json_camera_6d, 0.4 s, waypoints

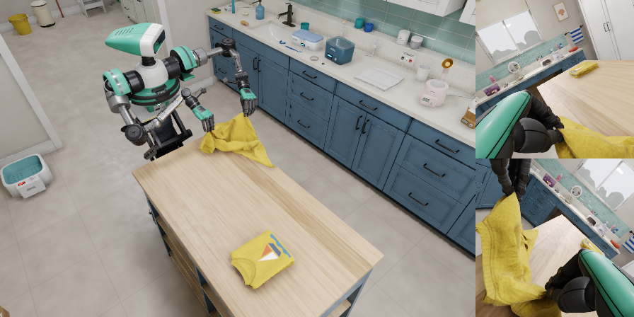R -143 -162 1719, 23 81 54, 70 25 -67, 0, tips 15 44 124, 22 53 126, 4 48 126, -13 47 122, -28 49 109. L 41 -239 1717, -2 96 27, -38 -26 89, 0, tips 15 -42 125, 21 -55 127, 4 -49 126, -13 -47 122, -27 -49 109. Base. Camera 1200, -5 -72 -69
{"right": {"position": [-0.143, -0.162, 1.719], "rotation": [0.673, -0.534, 0.513, 0.703, 0.245, -0.667], "gripper": 0.000, "thumb": [0.015, 0.044, 0.124], "index": [0.022, 0.053, 0.126], "middle": [0.004, 0.048, 0.126], "ring": [-0.013, 0.047, 0.122], "little": [-0.028, 0.049, 0.109]}, "left": {"position": [0.041, -0.239, 1.717], "rotation": [-0.926, 0.081, -0.369, -0.377, -0.258, 0.890], "gripper": 0.000, "thumb": [0.015, -0.042, 0.125], "index": [0.021, -0.055, 0.127], "middle": [0.004, -0.049, 0.126], "ring": [-0.013, -0.047, 0.122], "little": [-0.027, -0.049, 0.109]}, "base": [0.000, 0.000, 0.000]}

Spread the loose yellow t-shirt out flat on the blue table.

{"right": {"position": [-0.165, -0.159, 1.665], "rotation": [0.666, -0.550, 0.504, 0.708, 0.253, -0.660], "gripper": 0.000, "thumb": [0.022, 0.089, 0.093], "index": [0.018, 0.022, 0.110], "middle": [0.005, 0.033, 0.117], "ring": [-0.013, 0.047, 0.122], "little": [-0.028, 0.048, 0.109]}, "left": {"position": [0.030, -0.255, 1.690], "rotation": [-0.923, 0.106, -0.370, -0.384, -0.276, 0.881], "gripper": 0.000, "thumb": [0.023, -0.091, 0.093], "index": [0.018, -0.025, 0.111], "middle": [0.005, -0.034, 0.117], "ring": [-0.013, -0.047, 0.122], "little": [-0.028, -0.049, 0.109]}, "base": [0.000, 0.000, 0.000]}
